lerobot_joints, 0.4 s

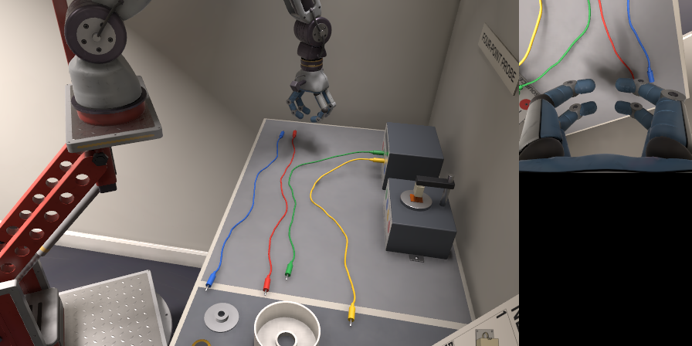R joints 2 45 110 -8 24 -117, 712 -35 99, 3 -6 -100, -53 85 -7, 25, tips 18 -20 131, 18 21 130, -18 21 130, -18 -21 131. Torso joints 566. Base. Camera 172 -1034 675, 30 77 -56, 94 -35 1
{"j1.pos": 2.2, "j2.pos": 44.5, "j3.pos": 109.6, "j4.pos": -7.9, "j5.pos": 24.2, "j6.pos": -117.0, "grip.pos": 20, "thumb_x.pos": 18.1, "thumb_y.pos": -20.2, "thumb_z.pos": 130.7, "index_x.pos": 18.4, "index_y.pos": 20.7, "index_z.pos": 130.5, "middle_x.pos": -18.4, "middle_y.pos": 20.8, "middle_z.pos": 130.5, "ring_x.pos": -18.4, "ring_y.pos": -20.7, "ring_z.pos": 130.6, "t1.pos": 565.7, "forward.pos": 0.0, "left.pos": 0.0, "turn_left.pos": 0.0}

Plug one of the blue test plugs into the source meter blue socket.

{"j1.pos": -3.0, "j2.pos": 44.1, "j3.pos": 116.4, "j4.pos": -4.9, "j5.pos": 18.2, "j6.pos": -131.0, "grip.pos": 20, "thumb_x.pos": 18.9, "thumb_y.pos": -21.2, "thumb_z.pos": 130.7, "index_x.pos": 18.4, "index_y.pos": 21.0, "index_z.pos": 130.4, "middle_x.pos": -18.4, "middle_y.pos": 21.4, "middle_z.pos": 130.7, "ring_x.pos": -18.4, "ring_y.pos": -21.3, "ring_z.pos": 130.6, "t1.pos": 565.7, "forward.pos": 0.0, "left.pos": 0.0, "turn_left.pos": 0.0}
